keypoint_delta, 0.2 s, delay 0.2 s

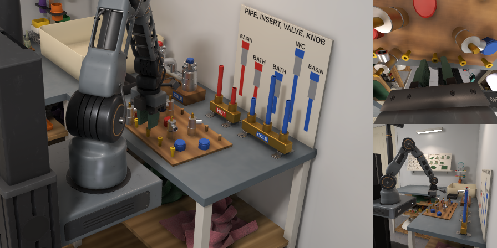R -74 846 1545, 0 100 0, 80 0 -60, 28. Base. Camera 1667, 2 48 88, 100 -5 0

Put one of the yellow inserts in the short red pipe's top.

R500504500500500501500500501 B500500500
